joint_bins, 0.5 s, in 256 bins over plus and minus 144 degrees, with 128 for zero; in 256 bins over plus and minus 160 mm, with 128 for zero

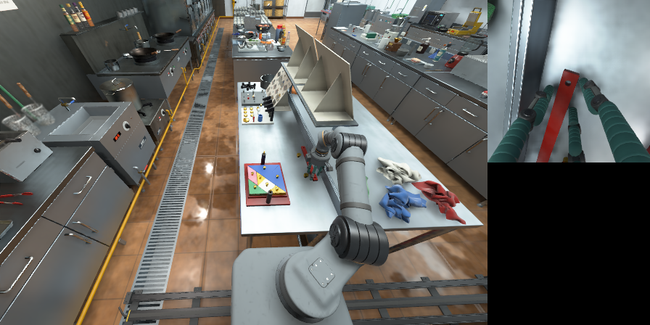R joints 58 -45 68 62 -22 55 -82, 616 -278 839, 3 -10 -99, -86 51 -8, 52. Torso joints 805. Base. Camera 18 166 1637, 66 -2 -75, -3 -100 0

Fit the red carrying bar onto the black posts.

128 128 128 128 128 128 128 51 128 128 128 128
